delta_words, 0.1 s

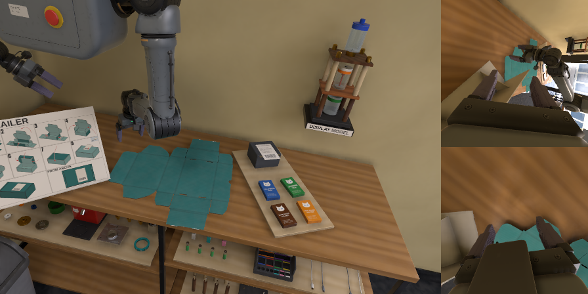R -333 742 1101, -14 97 19, 80 0 60, 90. L -589 517 1034, 72 67 20, 70 -68 -24, 70. Base. Camera 836, 6 57 82, 99 -10 0

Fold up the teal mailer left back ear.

R right 0 L right 2 down 5 near 29 tipaway 8 cw 17 tipleft 2 B500500500
